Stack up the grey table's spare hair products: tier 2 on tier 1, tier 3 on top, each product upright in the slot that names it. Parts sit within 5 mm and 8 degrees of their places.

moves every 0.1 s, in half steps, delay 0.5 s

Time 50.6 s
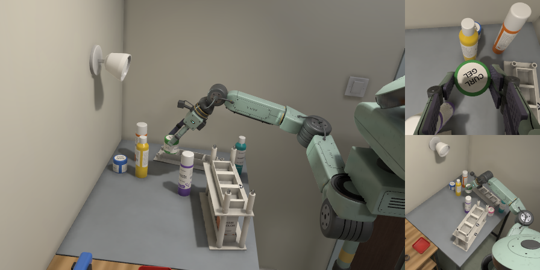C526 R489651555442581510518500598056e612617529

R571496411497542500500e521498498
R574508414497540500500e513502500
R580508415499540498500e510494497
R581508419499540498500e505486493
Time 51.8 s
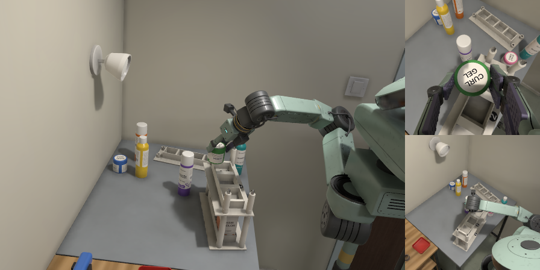C526 R531638507469580551586501551056e621610526

hold
R500508500499500498500
R502518499
R502524499e504500499
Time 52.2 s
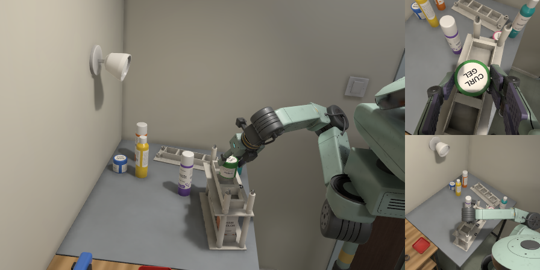C526 R538643500477581554592501539056e618611526

R502528499e509492495
R500532500e506498498
R500536500e501506502
R500530500
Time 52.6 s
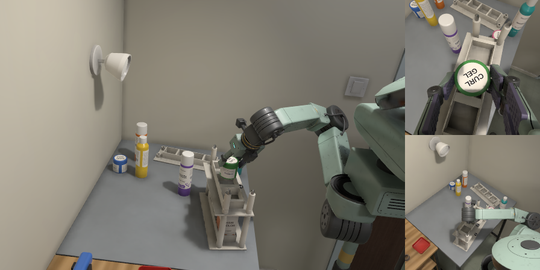C526 R538644500477581554592500539056e618611527

R500518500
hold
hold
R500502500500500500512
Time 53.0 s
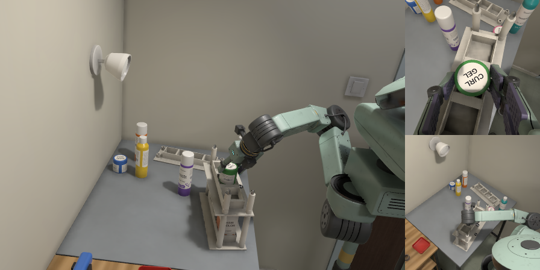C526 R538650500478581554592500539056e619611527

hold
hold
hold
R500494500
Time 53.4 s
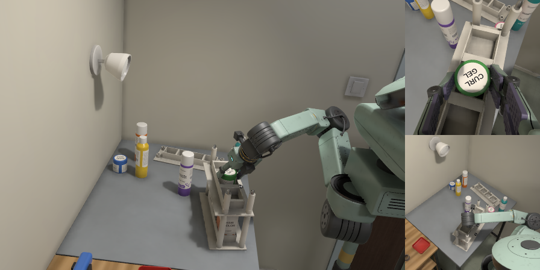C526 R538654500477581554592500539056e619612527

R503472500
R505446503500500500515
R511430517500496500500
R518430537500488500500
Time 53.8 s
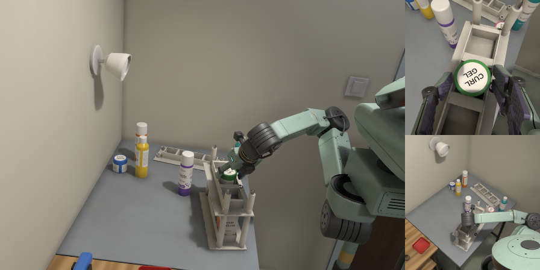C526 R538654500477581554592500539068e619612527

R529440565500476500500e590522492
R535456585502468499500e623530485
R543474597502462499500e631552481
R549492602501460502500e602604497
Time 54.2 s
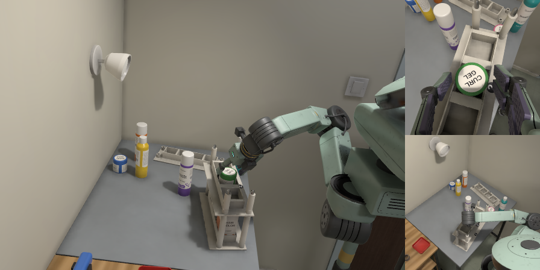C526 R539647500477581554592500539069e621610526

R551516598501460502500e557658518
R550538594501460502500e524686519
R548558585502460499500e510684505
R544570578502462499500e497670490
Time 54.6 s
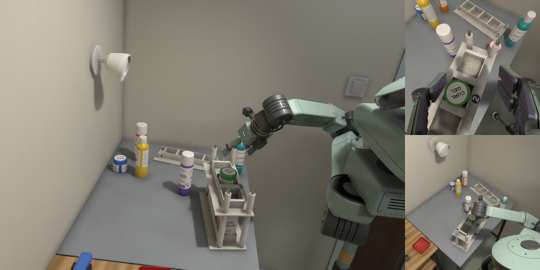C526 R545636514468581549583500555083e643617524

R538582576502460499500e492658478
R525586570502462499500e482632473
R506592560502464499500e482602473
R484596553502468499500e485576476
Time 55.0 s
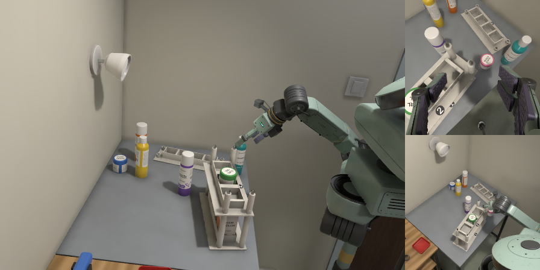C526 R555640534455581537564501577083e652651526

R458594543502480499500e491542484
R443586532502492499500e495520491
R441572523e497506497
R453554516e493506501
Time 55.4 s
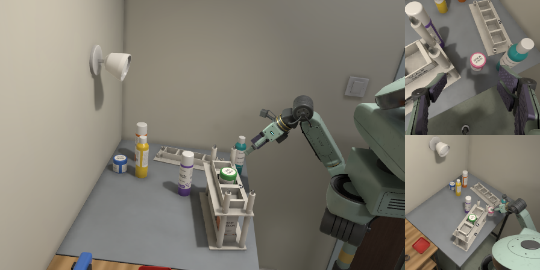C526 R562654548447581525543501590083e650675522

R471530509
hold
hold
hold
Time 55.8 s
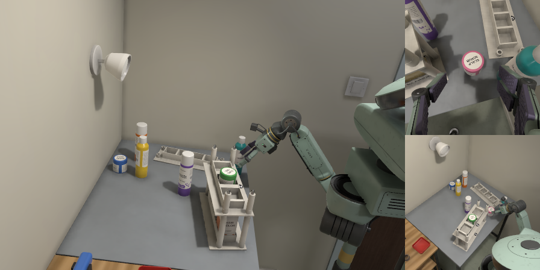C526 R554675558444581516529501596083e648686518

R499500498
hold
R499500498
R499500498
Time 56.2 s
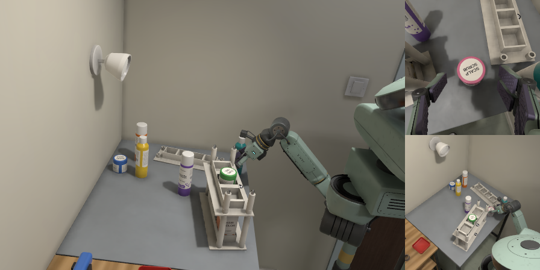C526 R549680559444581517529500596083e647687518

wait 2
R488514502
R480530504
R477538507
R482532507500500500470
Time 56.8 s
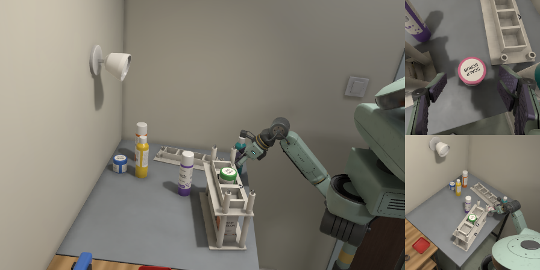C526 R549680559444581517529500596083e647687518

R488524502
R493514501
R497508503
R498502501
hold
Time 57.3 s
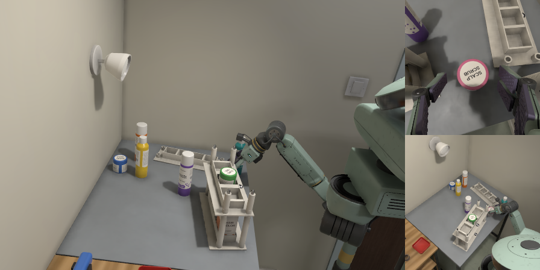C526 R546685560444581517529500596083e645689518

hold
R502470499
R502440499
R500408500500502500500
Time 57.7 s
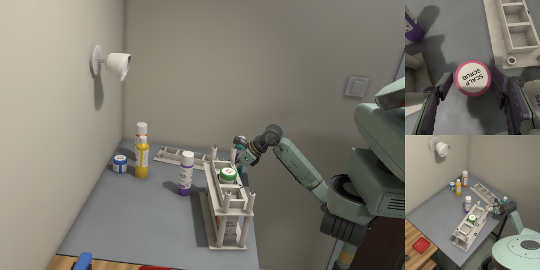C526 R544688560444581517529500596059e644691517

R499396498500506500500
R499384496500510500500
R498386491500512500500
R497388490500514500500e492406528
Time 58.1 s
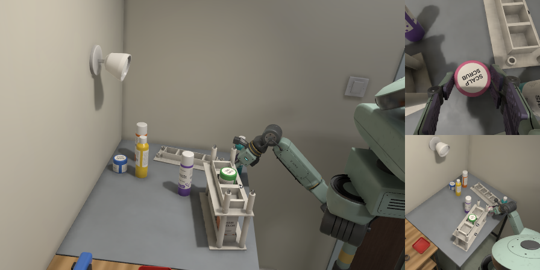C526 R544685560444581517529500596056e644687520

R497390484500516500500e500392521
R494390474501516502500e510386512
R492394462501516502500
R487404448501514502500e500396500
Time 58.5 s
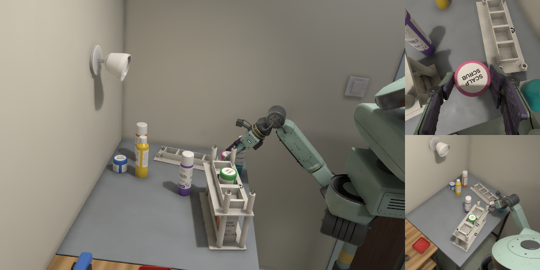C526 R544663560445581519534500594056e641671527

R483422433500514500500e508392491
R483448418500514500500e505408488
R482474408500514500500e494440492
R480504402500514500500e487464498
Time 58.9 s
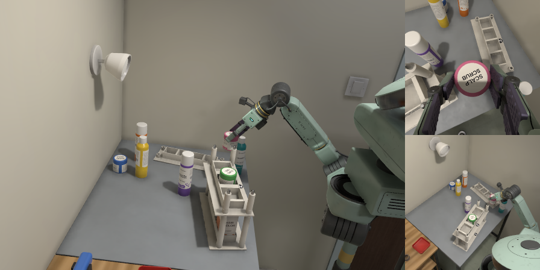C526 R543641555448581526544500590056e641649530

R481528403500514500500
R485550421498510501500
R490560445
R494564471
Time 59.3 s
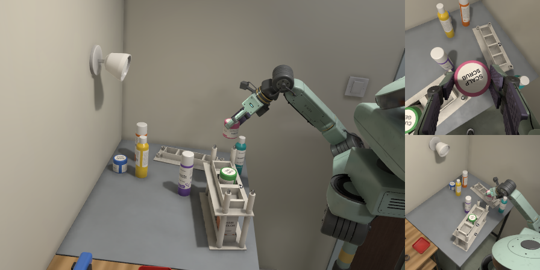C526 R540627541451581531553500585056e641631529

R498558488499500498500
R500536497
R502514499
hold
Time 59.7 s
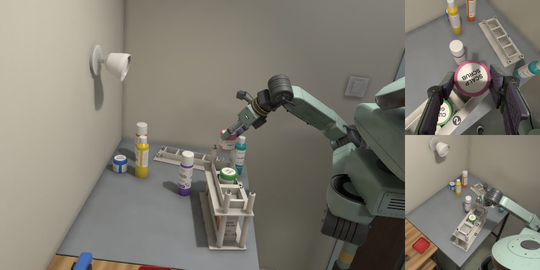C526 R536632524453581536560499580056e639627529

hold
hold
hold
R501498502
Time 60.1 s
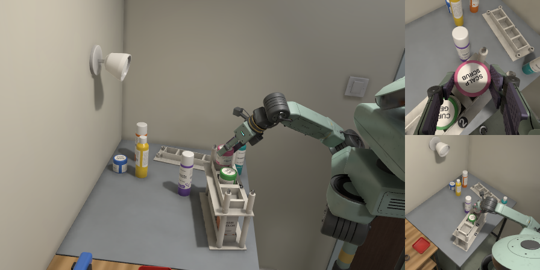C526 R536643520454581536561500580056e640632529

hold
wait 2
R500514500501500502500
R501530502
R501542502
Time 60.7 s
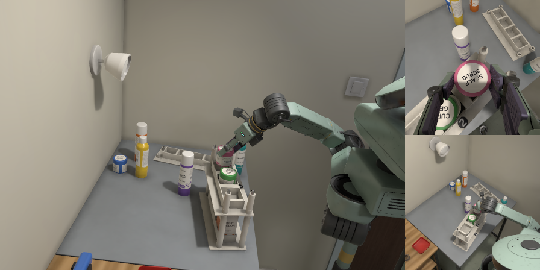C526 R536643520454581535561500580056e640632529

R502544499
R500538497
R500524500
R500510500
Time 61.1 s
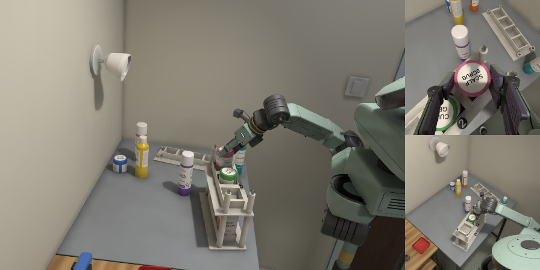C526 R536645520454581536561500580056e640633529

hold
hold
hold
R500502500500500500512
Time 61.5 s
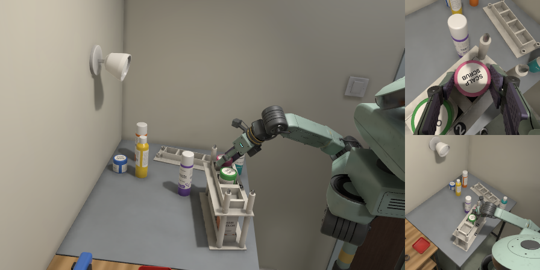C526 R536653520453581536561500580056e642638529

hold
hold
hold
hold
hold
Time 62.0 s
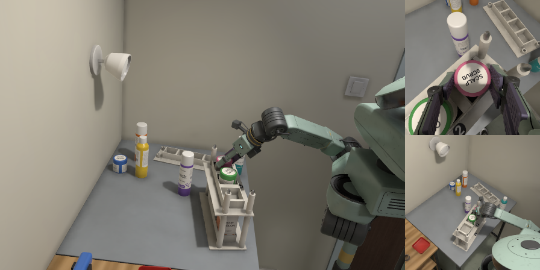C526 R536654520453581536561500580056e642639529

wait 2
R505472496
R509442492
R508414494
R504404499
R495422504
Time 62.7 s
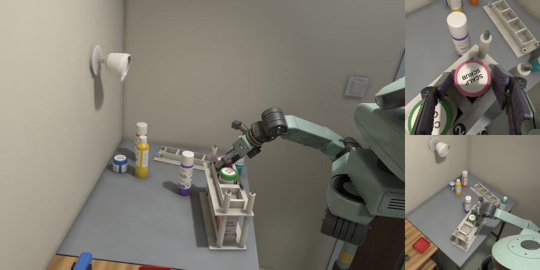C526 R536654520453581536561500580068e642639529

R490448506
R490474506
hold
hold
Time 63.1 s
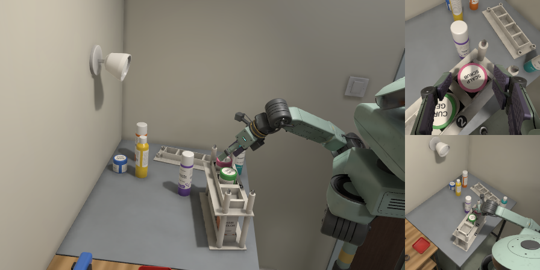C526 R537641519453581536561500580068e640630529

hold
hold
hold
B501498499
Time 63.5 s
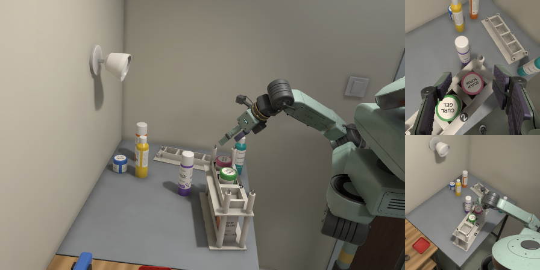C526 R536632520453581536561500580068e638626528

B502493499
B502487500
B502481500
R501500502 B502476500
B503471499
B504467499
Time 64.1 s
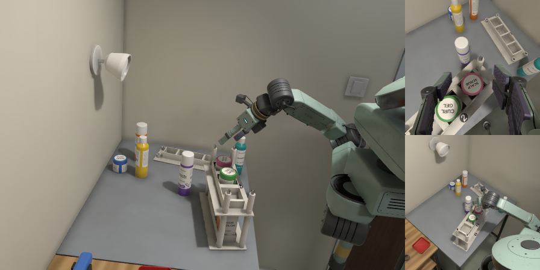C526 R536632521453581536561500579068e638626529

B505464499
B505461500
B505458500
B505456499
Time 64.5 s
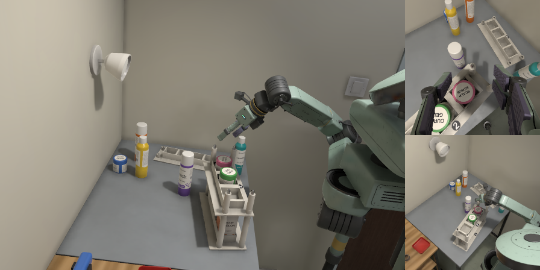C526 R535632529453581536561500579068e637626536

B505456499
B505455499
B505455500
B505457499
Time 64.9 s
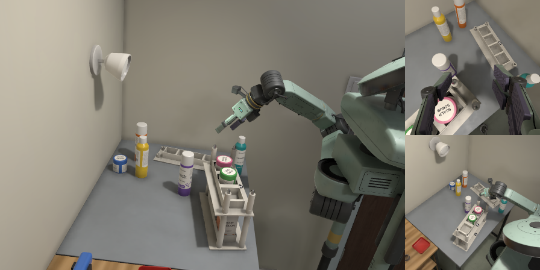C526 R534632545453581536561500579068e636626550

B505459499
B505462499
B504465500
B504468500
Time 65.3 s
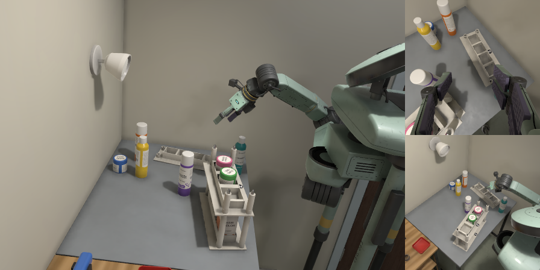C526 R532632564453581536561500579068e634626569

B503473500
B502478499
B502483499
B501488500
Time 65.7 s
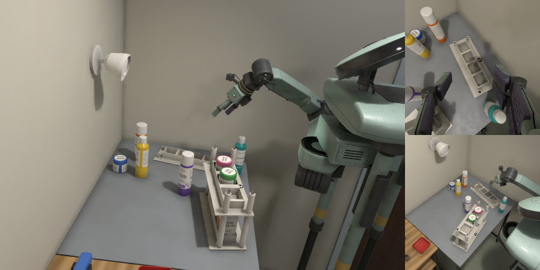C526 R530632582454581536561500579068e632626590

hold
hold
hold
hold
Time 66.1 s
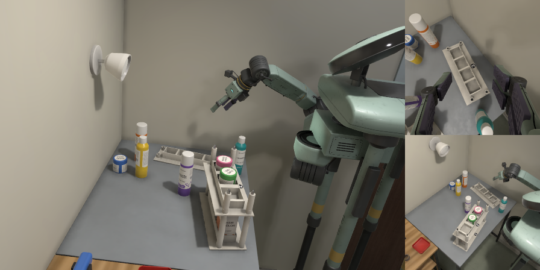C526 R530632592454581536561500579068e632626598

hold
hold
hold
E503501
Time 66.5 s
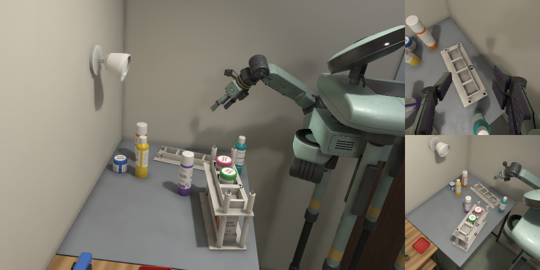C526 R530632593454581536561500579068e632626601

E521506
E551514
E586524
E615532
E628535
E622533
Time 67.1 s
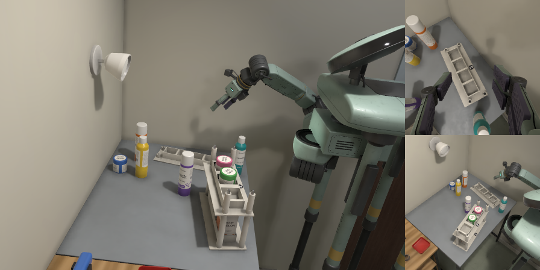C526 R530632594454581536561500579068e632626601

E598527
E562517
hold
hold
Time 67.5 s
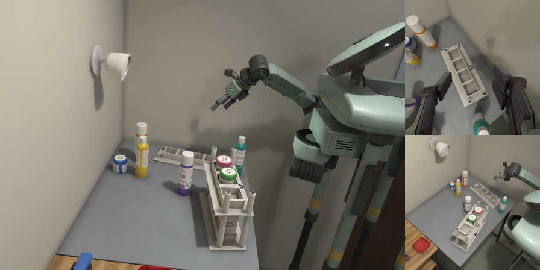C526 R530632594454581536561500579068e632626601

hold
hold
hold
hold
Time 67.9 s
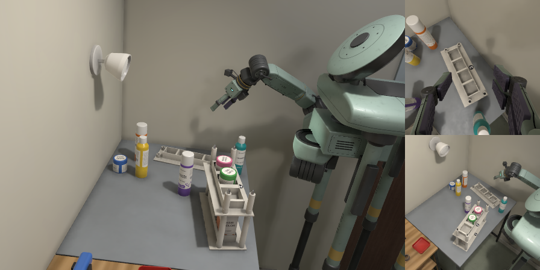C526 R530632594454581536561500579068e632626601

R487494487500496500515
R468488474498490498500
R438490466496480494500
R414498465497470492500
R398508465495464492500
R394514467495464492500
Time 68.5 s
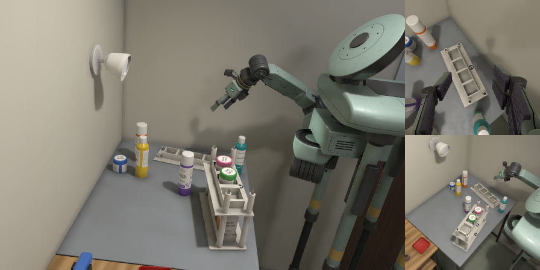C526 R530632594454581536561500579068e632626601

R394520471497464492500
R393524473497462492500
R393528475499462490500
R393526477499464490500
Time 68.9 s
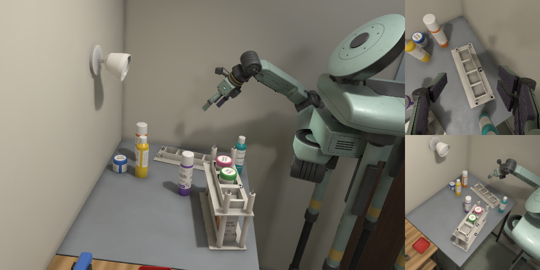C526 R515630587452584526547499588083e615622603

R391526475501462492500
R393526477501464492500
R393526477501464490500
R393526475501464490500
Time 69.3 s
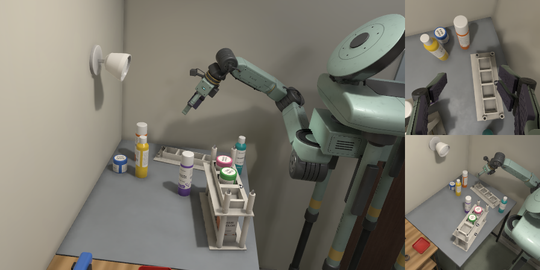C526 R494634581454588511523500597083e594622603

R397530473503464492500
R397536473503462492500
R407550476504464492500
R417564477504464492500
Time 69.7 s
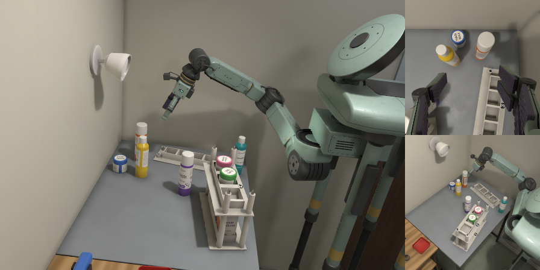C526 R474639576458591500500500600083e578623599

R437584480506464492500
R455598485506464492500
R471608490506464492500
R483608491506464492500
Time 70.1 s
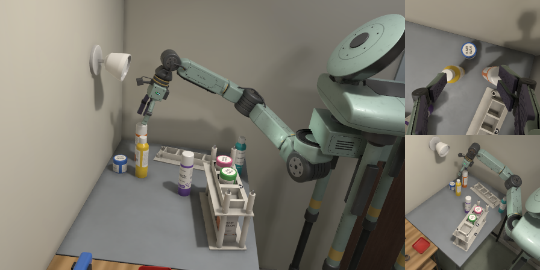C526 R451646570468594489471501596083e550625584

R489594491506470494500
R492570494504478496500
R496540498504488498500
hold
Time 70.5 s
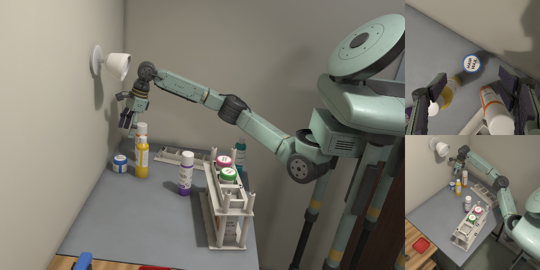C526 R439663566478596486447500585083e538632574

R500500500500500500500
hold
hold
hold
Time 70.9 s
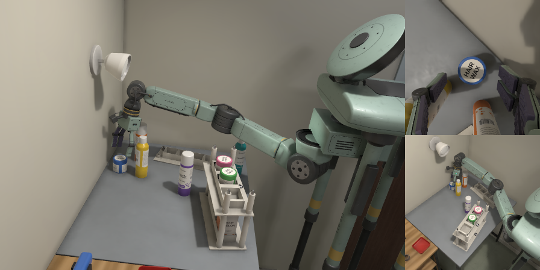C526 R436680565484598485433500574083e535638572

hold
R498514498
R496528496
R496536496
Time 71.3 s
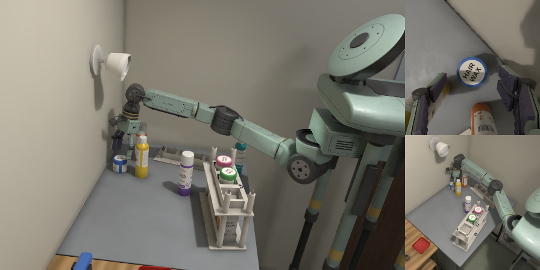C526 R436682565485598486431500572083e534639571

R496532496500500500471
R496524498
R498516498
hold
R500502500
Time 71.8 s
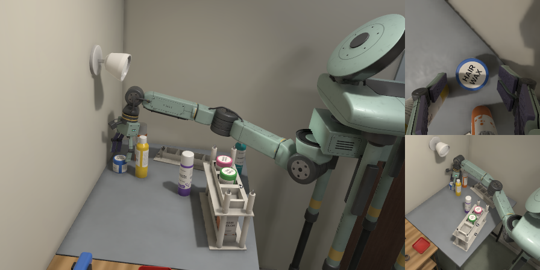C526 R436685564485598486431500573083e534640571

hold
hold
hold
hold
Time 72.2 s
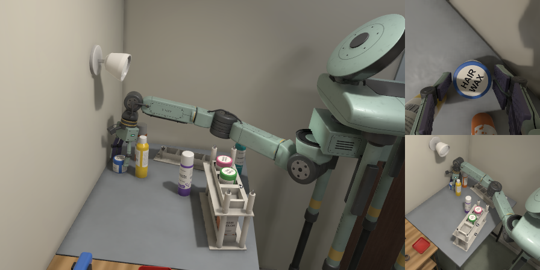C526 R435690564485598486431500572065e534643571

R500500498
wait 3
R502478496
R507456490
R520442471
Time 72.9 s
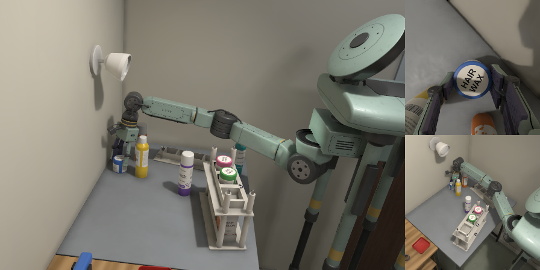C526 R435690564485598486431500573055e534643571

R533446452
R547452429e528490532
R555460419e526496530
R562464412
R564468414
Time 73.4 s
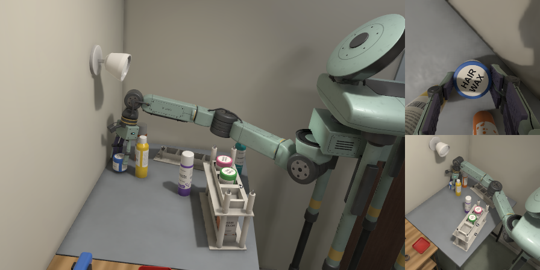C526 R436684562485598486431500573055e535639572

R566468412498498498500
R567470416498494498500
R572466414498486498500
R573466418500480498500
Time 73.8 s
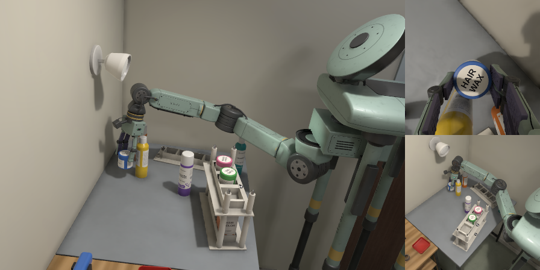C526 R446675547484598486431499573055e541637579

R575466421500476498500
R579466425498474498500
R581464429498472500500
R582462435498472500500
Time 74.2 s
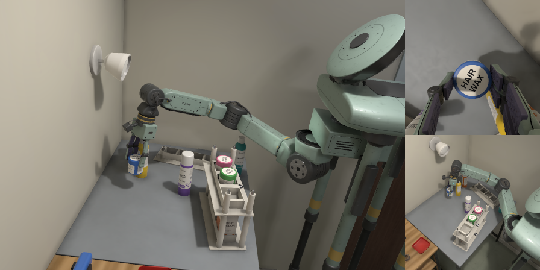C526 R458669532485598486430499571055e544635581

R588460435500472498500
R590460442500474498500
R590458446498474498500e512460499
R591458450498472498500e516454499
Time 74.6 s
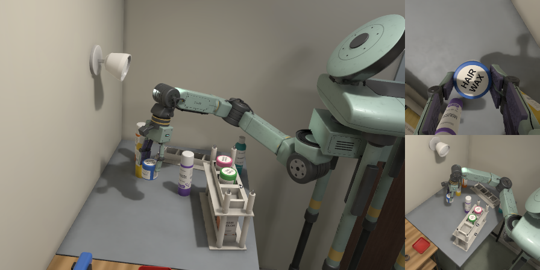C526 R476662514488598484419500558055e546632582

R595456452498472498500
R595458456498472498500
R595458458500474498500
R599458458500476498500
